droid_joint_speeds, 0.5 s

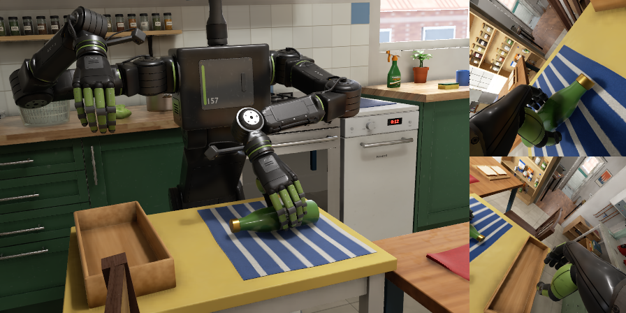R joints 79 77 -51 116 78 -87 36, 444 -359 259, -1 0 -100, 100 0 -1, 40, tips 15 19 124, 21 74 126, 4 75 125, -12 75 122, -28 77 109. L joints 77 6 -94 87 -142 91 -103, 520 -21 29, 1 25 -97, -100 3 -1, 63, tips 16 -7 125, 22 -85 126, 4 -85 125, -12 -84 121, -28 -84 110. Torso joints 369. Base. Camera 1360 -377 395, -93 29 -24, 31 95 -5

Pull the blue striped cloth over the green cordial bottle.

[-0.04, -0.08, -0.03, -0.02, -0.07, 0.03, 0.03, 0.58, 0.000, 0.000, 0.000, 0.000, 0.000, 0.000, 0.000, 0.000, 0.000, 0.000, 0.000, 0.000, 0.000, 0.000, 0.000, 0.04, 0.01, 0.02, 0.03, 0.04, 0.03, -0.01, 0.34, 0.000, -0.005, 0.000, 0.000, 0.001, 0.000, 0.000, 0.000, 0.000, 0.000, 0.000, 0.000, 0.001, -0.002, 0.000, 0.000, 0.000, 0.000, 0.000]
